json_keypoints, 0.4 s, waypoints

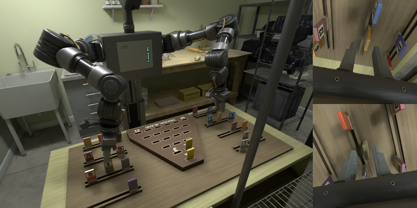R 567 -306 102, -4 -24 -97, -99 14 0, 30. L 517 329 114, 1 23 -97, -100 4 0, 30. Base. Camera 1085 -324 571, -80 38 -46, 44 90 -4
{"right": {"points": [570.9, -277.9, 218.2, 591.1, -309.8, 101.7, 542.0, -303.1, 101.9]}, "left": {"points": [515.4, 302.3, 231.3, 491.7, 330.4, 114.4, 541.3, 328.3, 114.4]}, "base": [0.0, 0.0, 0.000]}

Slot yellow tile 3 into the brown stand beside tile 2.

{"right": {"points": [571.6, -278.3, 218.2, 591.8, -310.2, 101.6, 542.8, -303.5, 101.8]}, "left": {"points": [510.1, 314.6, 219.5, 486.0, 344.2, 103.0, 535.6, 342.1, 102.8]}, "base": [0.0, 0.0, -0.001]}
